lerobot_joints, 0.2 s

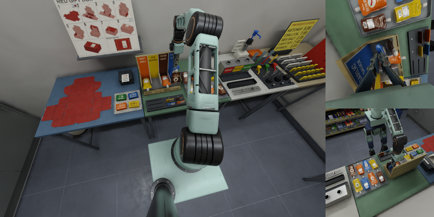R joints 17 58 12 57 -11 66 -96, 679 -122 189, 2 0 -100, -100 -1 -2, 5. Torso joints 438. Base. Camera -14 121 758, 49 -10 -87, -20 -98 0
{"j1.pos": 16.5, "j2.pos": 57.7, "j3.pos": 12.4, "j4.pos": 56.6, "j5.pos": -11.3, "j6.pos": 65.7, "j7.pos": -95.7, "grip.pos": 4, "t1.pos": 438.2, "forward.pos": 0.0, "left.pos": 0.0, "turn_left.pos": 0.0}

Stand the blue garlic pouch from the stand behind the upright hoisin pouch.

{"j1.pos": 16.5, "j2.pos": 58.5, "j3.pos": 12.3, "j4.pos": 57.3, "j5.pos": -11.4, "j6.pos": 64.2, "j7.pos": -95.6, "grip.pos": 4, "t1.pos": 438.1, "forward.pos": 0.0, "left.pos": 0.0, "turn_left.pos": 0.0}
